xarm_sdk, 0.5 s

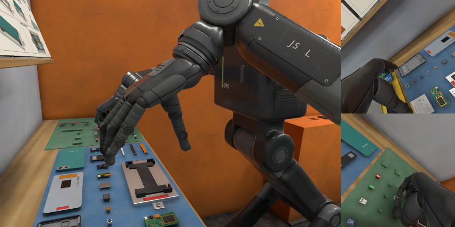R 477 -307 36, 3 -3 -100, 100 -2 3, 0, tips 18 35 106, 19 55 108, 7 45 63, -10 41 57, -22 41 51. L 432 318 186, -1 0 -100, -100 0 1, 96, tips 15 12 123, 21 -106 124, 4 -106 125, -13 -107 122, -28 -104 102. Base. Camera 503 635 316, -30 -93 -23, -95 30 3
right.set_servo_cartesian([477.0, -307.3, 36.0, 178.1, 1.5, 88.7])
right.set_gripper_position(0)
right.move_thumb(17.7, 35.0, 106.0)
right.move_index(19.0, 54.8, 107.8)
right.move_middle(6.6, 44.6, 63.2)
right.move_ring(-10.2, 41.5, 56.6)
right.move_little(-21.7, 41.3, 51.4)
left.set_servo_cartesian([432.0, 318.4, 186.3, 179.7, -0.1, -90.0])
left.set_gripper_position(850)
left.move_thumb(15.0, 12.0, 123.1)
left.move_index(21.1, -105.6, 124.2)
left.move_middle(4.0, -106.2, 125.3)
left.move_ring(-12.6, -106.9, 121.5)
left.move_little(-28.2, -104.4, 102.2)
base.move(0.0, 0.0, 0.0)

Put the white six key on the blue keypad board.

right.set_servo_cartesian([435.1, -407.4, 53.7, 183.7, 6.3, 88.0])
right.move_thumb(18.5, 39.0, 103.7)
right.move_index(19.7, 51.1, 105.5)
right.move_middle(6.6, 45.0, 62.8)
right.move_ring(-10.1, 43.3, 55.7)
right.move_little(-21.5, 41.7, 50.9)
left.set_servo_cartesian([431.4, 317.8, 186.8, 179.7, 0.0, -90.0])
base.move(0.1, 0.1, 0.0)
